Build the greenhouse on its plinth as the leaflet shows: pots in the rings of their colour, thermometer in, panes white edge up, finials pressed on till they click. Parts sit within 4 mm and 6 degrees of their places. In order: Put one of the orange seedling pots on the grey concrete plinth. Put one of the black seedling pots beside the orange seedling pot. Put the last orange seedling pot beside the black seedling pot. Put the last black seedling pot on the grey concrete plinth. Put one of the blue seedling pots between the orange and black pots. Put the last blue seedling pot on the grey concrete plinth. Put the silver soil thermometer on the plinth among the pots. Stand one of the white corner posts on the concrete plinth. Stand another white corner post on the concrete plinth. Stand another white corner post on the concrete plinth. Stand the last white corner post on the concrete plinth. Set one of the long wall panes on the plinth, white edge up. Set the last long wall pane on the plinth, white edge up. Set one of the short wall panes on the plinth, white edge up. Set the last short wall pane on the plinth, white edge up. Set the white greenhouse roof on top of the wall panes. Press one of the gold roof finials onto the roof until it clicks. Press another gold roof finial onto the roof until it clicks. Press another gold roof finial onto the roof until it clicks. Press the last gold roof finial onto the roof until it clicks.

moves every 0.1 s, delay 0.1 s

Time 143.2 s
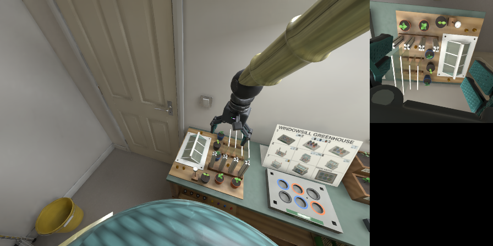C544 R539603338500600500413500549112e560456261 E522544

E385521
E371523
E372523
E389520
E421515
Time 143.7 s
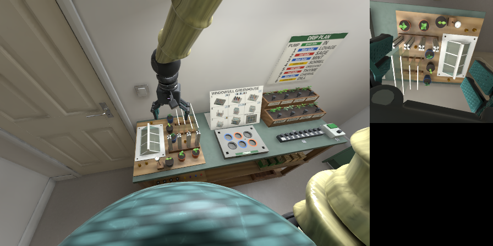C550 R468601343500600500401500490112e530454292 E487551

hold
hold
hold
hold
hold
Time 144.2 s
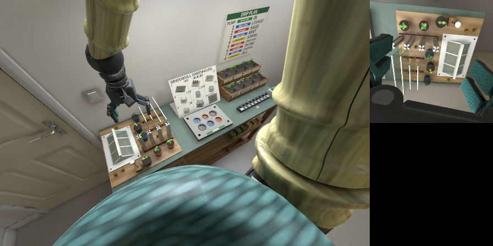C553 R446600335500600500405500469112e516453298 E475553

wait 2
R501509500
R503517500
R502513500e502506517
Re515506526
R501500500e520506529
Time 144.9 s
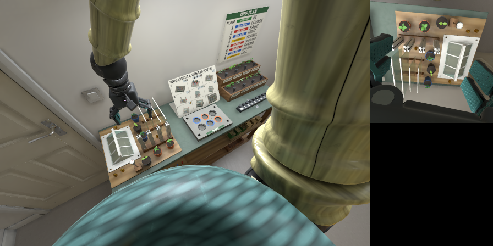C553 R446605335500600500405500469112e518455305 E475553

Re520508529
Re521510530
Re521511531
Re521513532
Re521515533
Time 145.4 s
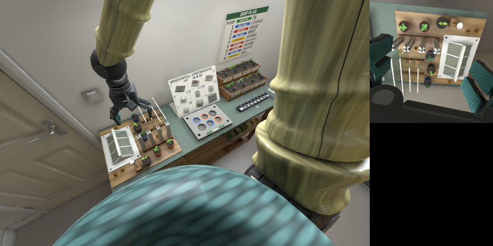C553 R446605335500600500405500469112e528461321 E475553

Re521518534
R501500499e521520534
Re521522534
R499501499499500500460e520524535
R501513500499499500460e508523530
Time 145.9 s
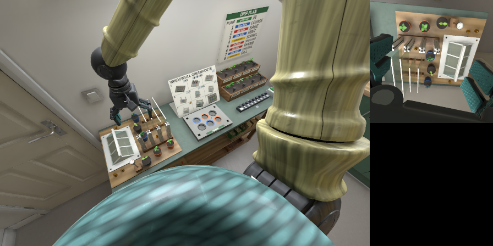C553 R447605335500600500405500469112e539472339 E475553

R506533501500497500460e492518521
R508549500500495500500e479516515
R508553499500494500500e472516514
R509554499501494500500e469517513
R510554500501494500500e465518511
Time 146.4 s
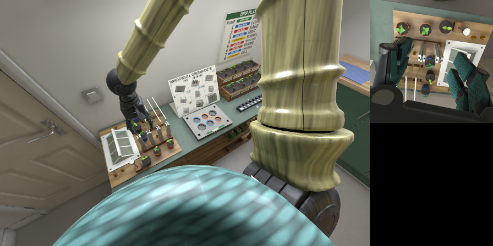C553 R450626335500600499408500462069e529482349 E475553

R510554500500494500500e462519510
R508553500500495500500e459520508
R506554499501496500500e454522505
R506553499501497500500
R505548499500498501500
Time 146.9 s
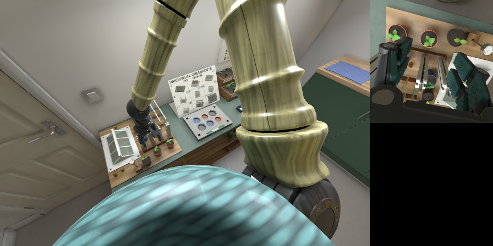C553 R454655335501600500411500454069e506494353 E475553

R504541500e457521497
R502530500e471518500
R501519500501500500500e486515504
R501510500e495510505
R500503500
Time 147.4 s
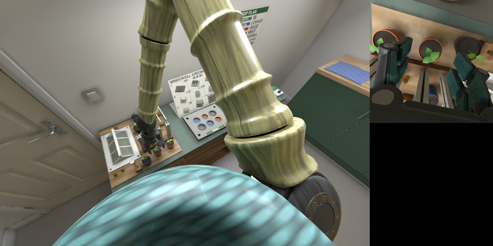C553 R456673335500600500412500453069e493503355 E475553

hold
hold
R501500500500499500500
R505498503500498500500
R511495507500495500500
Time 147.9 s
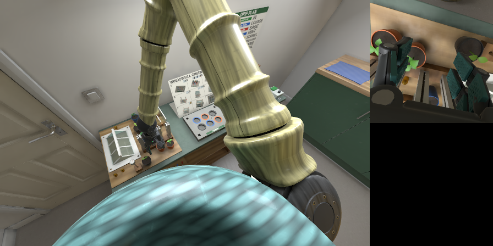C553 R456673335500600500412500452069e493503355 E475553

R515493510500491500500
R518492511500487500500
R518492512500484500500e525494507
R517493511500483500500e526495507
R517494510500483500500e524496506
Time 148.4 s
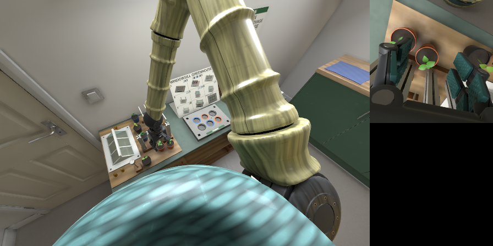C553 R464670341500600500425500434069e505500358 E475553

R517494510501483500500e522496505
R518495511501483500500
R518499511500485499500
R517506511500489499500
R514513509500493500500
